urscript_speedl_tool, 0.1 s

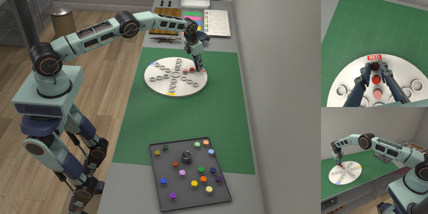R 221 999 1383, 27 95 14, 47 0 -88, 25. Base. Camera 1867, 0 69 72, 100 0 0

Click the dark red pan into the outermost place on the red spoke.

speedl(in_tool([0.000, 0.000, 0.000, 0.00, 0.00, 0.00]), a=5)
rq_move(189)
set_base([0.000, 0.000, 0.00])
